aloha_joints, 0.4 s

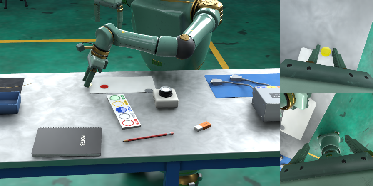R joints 139 19 -93 99 -97 114 -138, 462 -39 200, 0 0 -100, 0 -100 0, 110. L joints 98 18 -78 81 97 -90 49, 655 19 19, 31 -26 -91, -64 -77 0, 38. Torso joints 166. Camera 1820 1204 839, -70 -55 -46, -63 78 3
[1.708, 0.315, -1.362, 1.419, 1.698, -1.564, 0.853, 0.35, 2.424, 0.337, -1.622, 1.731, -1.689, 1.982, -2.401, 1.00, 0.166]

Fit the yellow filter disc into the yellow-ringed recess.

[1.696, 0.314, -1.364, 1.417, 1.684, -1.552, 0.847, 0.35, 2.423, 0.336, -1.622, 1.730, -1.689, 1.982, -2.402, 1.00, 0.166]
